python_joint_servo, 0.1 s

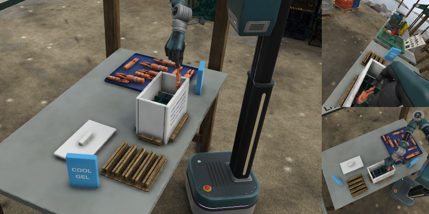R joints 89 37 -109 132 51 -44 54, 344 70 320, -12 9 -99, 52 86 2, 10, tips 15 28 124, 15 64 125, 7 43 70, -10 41 62, -21 40 56. Torso joints 831. Base. Camera 633 1427 1063, -13 -80 -58, -99 13 4
arm.servo_j([1.546, 0.639, -1.895, 2.307, 0.889, -0.765, 0.950])
arm.gripper.move(0.010)
arm.move_thumb(0.015, 0.028, 0.124)
arm.move_index(0.015, 0.064, 0.125)
arm.move_middle(0.007, 0.043, 0.070)
arm.move_ring(-0.010, 0.041, 0.062)
arm.move_little(-0.021, 0.040, 0.056)
torso.move(0.831)
base.move(0.000, 0.000, 0.000)

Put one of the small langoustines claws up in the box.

arm.servo_j([1.461, 0.623, -1.930, 2.268, 0.760, -0.755, 0.974])
arm.gripper.move(0.000)
arm.move_thumb(0.016, 0.031, 0.124)
arm.move_index(0.015, 0.061, 0.124)
